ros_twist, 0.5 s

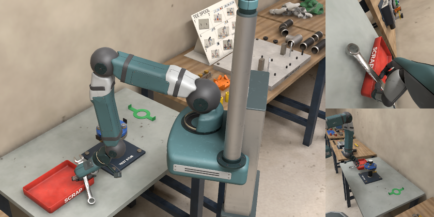R 517 -12 39, 27 -41 -87, 83 55 0, 6, tips 18 32 106, 19 61 108, 6 44 64. Base. Camera -112 1333 1333, 19 -81 -55, -97 -23 0

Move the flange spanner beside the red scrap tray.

twist: {linear: {x: 0.000, y: 0.000, z: -0.012}, angular: {x: 0.00, y: 0.00, z: 0.00}}
gripper: {position: 0.003}
thumb: {thumb_x: 0.000, thumb_y: 0.000, thumb_z: 0.000}
index: {index_x: 0.000, index_y: 0.000, index_z: 0.000}
middle: {middle_x: 0.000, middle_y: 0.000, middle_z: 0.000}
cmd_vel: {linear: {x: 0.000, y: 0.000}, angular: {z: 0.000}}
